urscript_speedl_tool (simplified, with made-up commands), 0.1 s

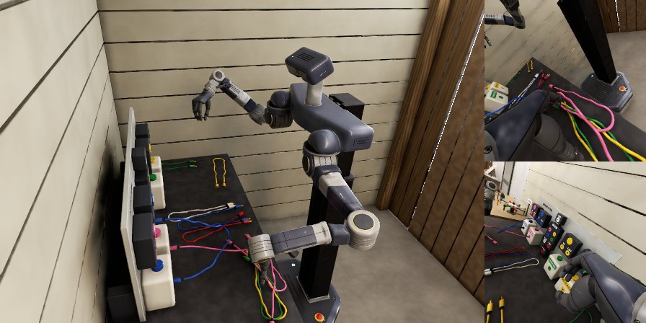R -184 681 1583, -4 94 -35, -59 -30 -75, 24, tips 15 27 124, 24 66 125, 6 67 126, -10 40 66, -21 39 59. L 92 928 841, 0 100 0, -6 0 -100, 96, tips 15 12 123, 24 -109 123, 7 -106 125, -10 -40 66, -21 -39 60. Base. Camera 1014, 1 51 86, 100 -2 0

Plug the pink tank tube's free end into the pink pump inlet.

right: speedl(in_tool([0.000, 0.000, 0.000, 0.00, 0.00, 0.00]), a=5)
right: rq_move(191)
right: set_thumb([0.000, 0.000, 0.000])
right: set_index([0.000, 0.000, 0.000])
right: set_middle([0.000, 0.000, 0.000])
right: set_ring([0.000, 0.000, 0.000])
right: set_little([0.000, 0.000, 0.000])
left: speedl(in_tool([-0.014, -0.005, -0.038, 0.00, 0.00, 0.00]), a=5)
left: rq_move(0)
left: set_thumb([0.000, 0.000, 0.000])
left: set_index([-0.002, 0.016, 0.005])
left: set_middle([0.000, 0.010, 0.000])
left: set_ring([0.000, 0.000, 0.000])
left: set_little([0.000, 0.000, 0.000])
set_base([0.000, 0.000, 0.00])
